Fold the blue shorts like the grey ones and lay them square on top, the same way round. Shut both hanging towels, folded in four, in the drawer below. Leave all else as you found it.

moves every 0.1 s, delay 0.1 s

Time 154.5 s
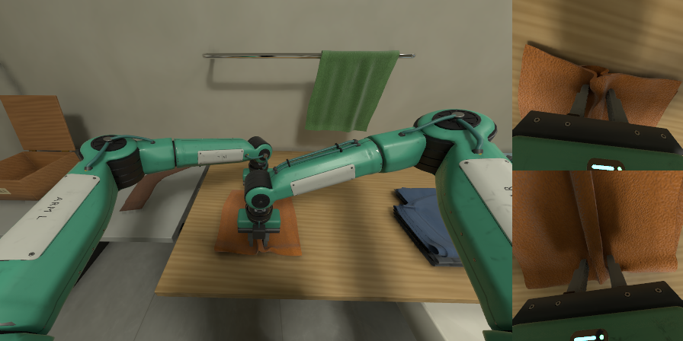C535 R499621323500600500600500500029e587536322 L499621372500600500600500500030e419551327 E500534

R500502499500500500497
L499501499500500501497
R500501499500500500497
L499502499500500500497
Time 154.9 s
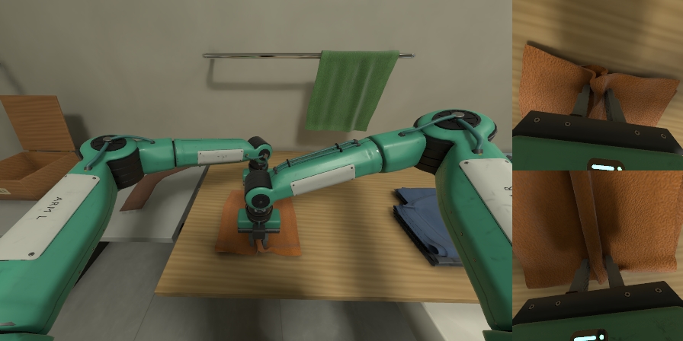C535 R499621323500600500600500500025e587536322 L499621372500600500600500500026e420550327 E500534

R500502499500500500497
L499501499500500500497
R501501499500500500497
L499502500500500500497
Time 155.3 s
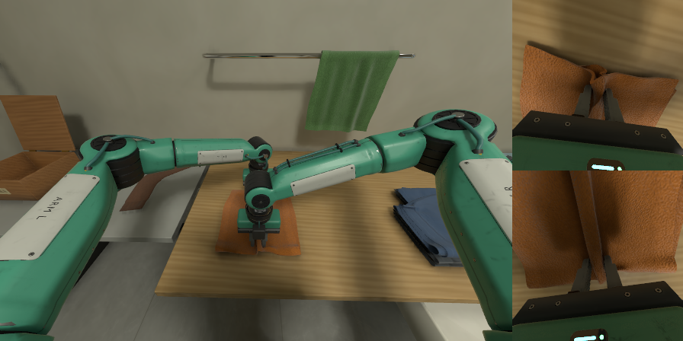C535 R499621323500600500600500500021e587536322 L499621372500600500600500500021e419551327 E500534

R500502500500500499497
L499501500500500500497
R500501499
R500501499500500500497 L499502500500500500497
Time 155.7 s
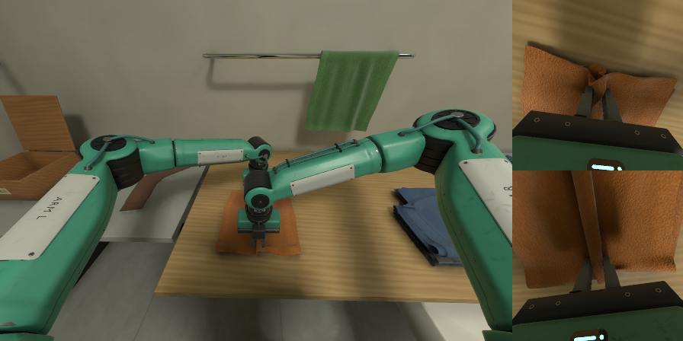C535 R499621323500600500600500500019e587536322 L499621372501600500600499500017e419551327 E500534

hold
L499501499500500501497
hold
hold
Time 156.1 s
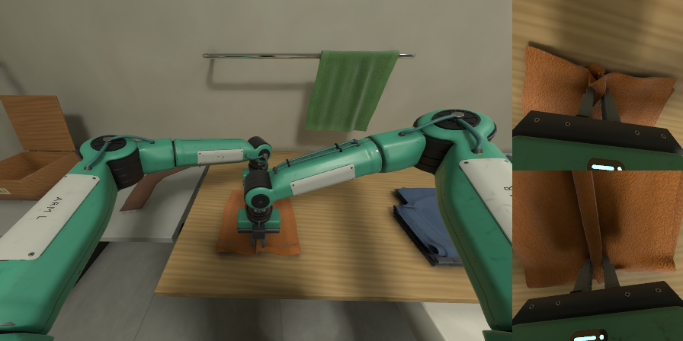C535 R499621323500600500600500500018e587536322 L499621372500600500600500500014e420551327 E500534

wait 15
R500501500500500500495 L500501500500500500496
R500500500 L500500500
R500500499 L499500500500500500497
R500500499 L499500500
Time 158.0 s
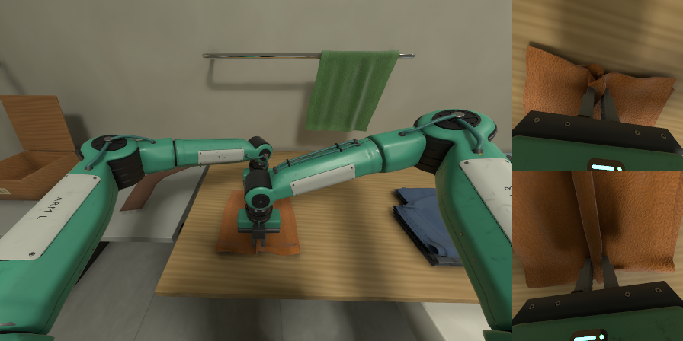C535 R499621323500600500600500500016e587536322 L499621372500600500600500499011e420551327 E500534

R500500499500500500495
hold
R500500499500500500505 L499500500500500500497
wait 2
R500495499e499496499 L500495499
R500488499e500491497 L500488499
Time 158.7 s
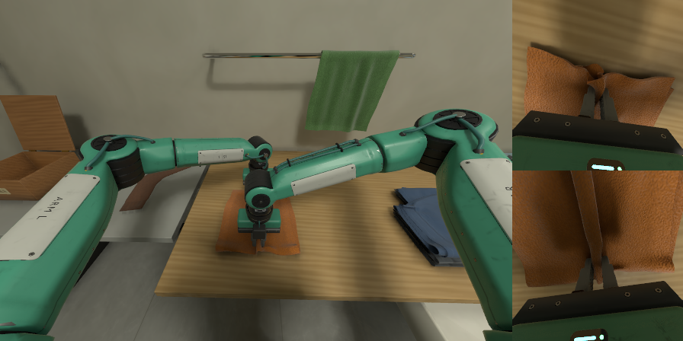C535 R499620323500600500600500500014e587535321 L499621372500600500600500499010e420550326 E500534

R499478499 L499478499
R499470499 L499470499500500500497
R500466500 L500466499
R501467500 L500466499e502483497
